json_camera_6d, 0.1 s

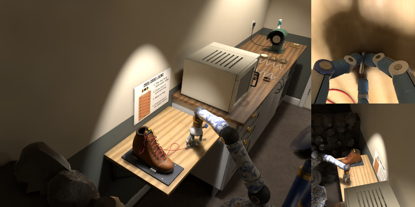R 254 269 1846, -9 86 51, 8 52 -85, 25, tips 0 -11 147, 8 5 147, -35 20 147. Base. Camera 2038, 5 -84 -54
{"arm": {"position": [0.254, 0.269, 1.846], "rotation": [0.992, 0.036, 0.118, 0.083, 0.516, -0.852], "gripper": 0.025, "thumb": [0.000, -0.011, 0.147], "index": [0.008, 0.005, 0.147], "middle": [-0.035, 0.020, 0.147]}, "base": [0.000, 0.000, 0.000]}

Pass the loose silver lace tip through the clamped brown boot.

{"arm": {"position": [0.256, 0.270, 1.848], "rotation": [0.992, 0.036, 0.118, 0.083, 0.517, -0.852], "gripper": 0.010, "thumb": [0.000, -0.009, 0.147], "index": [0.004, 0.002, 0.145], "middle": [-0.036, 0.020, 0.147]}, "base": [0.000, 0.000, 0.000]}
